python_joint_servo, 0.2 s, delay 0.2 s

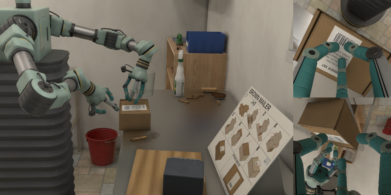R joints 40 59 -74 141 39 -59 -28, 394 -117 999, 52 56 -65, -69 72 7, 59, tips 0 -37 147, 32 19 147, -32 18 147. L joints 76 10 -83 71 134 -109 64, 482 -21 1007, -35 -20 -91, -83 52 20, 25, tips 0 12 147, 11 -8 148, -31 -18 153. Torso joints 500. Base. Camera 455 -1550 1487, 6 95 -30, 100 -6 2
right.servo_j([0.698, 1.024, -1.285, 2.457, 0.675, -1.029, -0.488])
right.gripper.move(0.059)
right.move_thumb(0.000, -0.037, 0.147)
right.move_index(0.032, 0.019, 0.147)
right.move_middle(-0.032, 0.018, 0.147)
left.servo_j([1.320, 0.183, -1.452, 1.236, 2.337, -1.896, 1.117])
left.gripper.move(0.025)
left.move_thumb(0.000, 0.012, 0.147)
left.move_index(0.011, -0.008, 0.148)
left.move_middle(-0.031, -0.018, 0.153)
torso.move(0.500)
base.move(0.000, 0.000, 0.000)

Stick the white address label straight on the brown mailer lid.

right.servo_j([0.527, 0.594, -1.291, 2.378, 0.602, -1.639, -0.061])
right.gripper.move(0.060)
right.move_thumb(0.000, -0.038, 0.147)
right.move_index(0.033, 0.019, 0.147)
right.move_middle(-0.033, 0.019, 0.147)
left.servo_j([1.336, 0.181, -1.454, 1.233, 2.359, -1.908, 1.124])
left.gripper.move(0.010)
left.move_index(0.010, -0.007, 0.147)
left.move_middle(-0.011, -0.006, 0.146)
